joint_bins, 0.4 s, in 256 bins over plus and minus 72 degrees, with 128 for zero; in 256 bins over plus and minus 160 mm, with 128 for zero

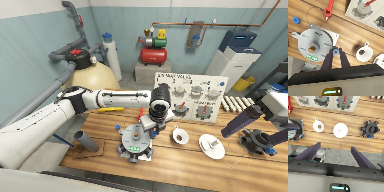R joints 127 74 -109 130 108 -96 56, 320 -299 279, 0 0 -100, 0 -100 0, 128. L joints 67 13 -82 105 69 -98 121, 357 -7 104, 0 0 -100, 53 -85 0, 26. Torso joints 398. Base. Head 9 46. Camera 149 12 588, 69 11 -72, 16 -99 0

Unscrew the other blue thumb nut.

128 128 128 128 128 128 128 255 125 128 131 128 126 125 163 73 128 128 128 128 128 128
